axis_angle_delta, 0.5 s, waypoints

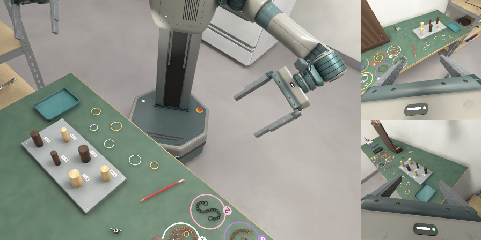R 490 -460 302, 77 25 -58, 8 -95 -30, 128. L 681 276 278, 28 -70 -66, -87 -47 13, 128. Camera 1278 69 923, -64 0 -77, -12 99 11

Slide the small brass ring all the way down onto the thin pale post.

right position: 0.0 0.0 0.0
left position: 0.9 -3.3 -2.3; rotation: 0.59 -0.07 0.80 1.9; gripper: 11.5
